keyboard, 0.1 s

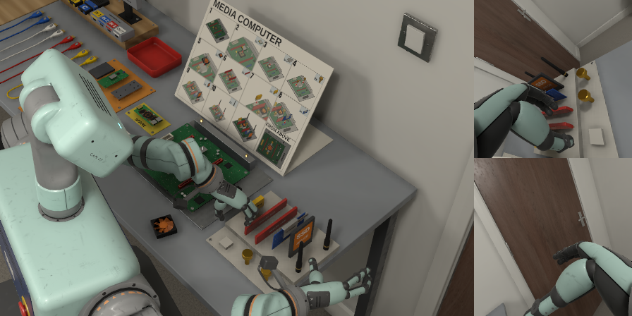R 194 1049 740, 35 34 87, 94 -11 -33, 81, tips 13 -10 103, 18 89 104, 3 90 105. L 7 1211 984, 5 99 10, -98 3 19, 44, tips 13 -10 105, 18 -67 106, 4 -66 106. Base. Camera 1306, 1 72 69, 100 -1 0

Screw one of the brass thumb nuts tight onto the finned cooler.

L> d8 f6 s16 k1 q3 x5
